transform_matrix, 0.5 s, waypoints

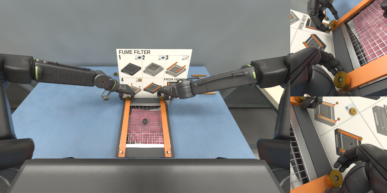R 452 -104 65, -1 -1 -100, 83 55 -1, 40, tips 13 13 104, 20 65 106, 5 66 106, -8 34 54, -18 32 49. L 453 108 63, 0 1 -100, -25 97 1, 39, tips 13 -13 105, 20 -65 105, 5 -66 105, -8 -34 55, -18 -32 49. Base. Head 0 55. Camera 126 1 554, 57 0 -82, 0 -100 0
right matrix: -0.551 0.834 -0.006 0.452 0.834 0.551 -0.009 -0.104 -0.005 -0.010 -1.000 0.065; gripper: 0.040; thumb: 0.013 0.013 0.104; index: 0.020 0.065 0.106; middle: 0.005 0.066 0.106; ring: -0.008 0.034 0.054; little: -0.018 0.032 0.049
left matrix: -0.968 -0.250 0.003 0.453 -0.250 0.968 0.009 0.108 -0.005 0.008 -1.000 0.063; gripper: 0.039; thumb: 0.013 -0.013 0.105; index: 0.020 -0.065 0.105; middle: 0.005 -0.066 0.105; ring: -0.008 -0.034 0.055; little: -0.018 -0.032 0.049
base: 0.000 0.000 0.000
head: 0.001 0.960

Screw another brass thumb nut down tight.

right matrix: -0.843 0.538 -0.007 0.452 0.538 0.843 -0.002 -0.105 0.005 -0.005 -1.000 0.065; gripper: 0.041; index: 0.020 0.065 0.105; middle: 0.005 0.067 0.106; ring: -0.008 0.034 0.055; little: -0.018 0.033 0.050
left matrix: -0.791 -0.611 -0.004 0.453 -0.611 0.792 -0.001 0.107 0.004 0.002 -1.000 0.064; index: 0.020 -0.064 0.105; little: -0.018 -0.032 0.050
base: 0.000 0.000 -0.001
head: -0.005 0.959
